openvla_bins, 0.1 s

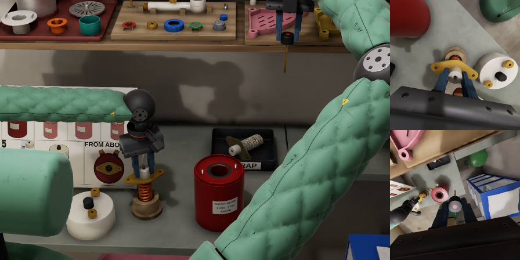R 224 -229 1477, 1 82 57, 98 9 -15, 30. L -140 111 1672, 1 82 57, -92 23 -31, 30. Camera 1182, -2 -82 -57

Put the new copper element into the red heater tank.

128 128 128 128 128 128 0 131 111 115 128 129 129 46
